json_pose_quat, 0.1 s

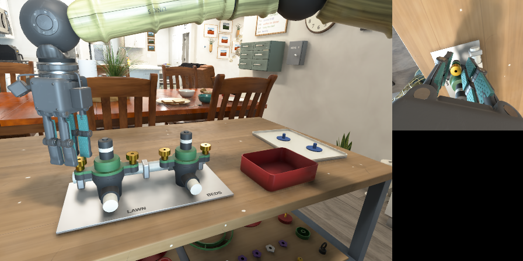R 693 403 919, -1 0 -100, 73 -68 -1, 31. Camera 221 424 1105, 79 -53 -31, -55 -83 4
{"arm": {"position": [0.693, 0.403, 0.919], "rotation": [0.001, -0.916, -0.401, 0.004], "gripper": 0.031}}

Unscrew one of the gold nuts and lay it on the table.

{"arm": {"position": [0.697, 0.398, 0.919], "rotation": [0.001, -0.984, -0.176, -0.001]}}
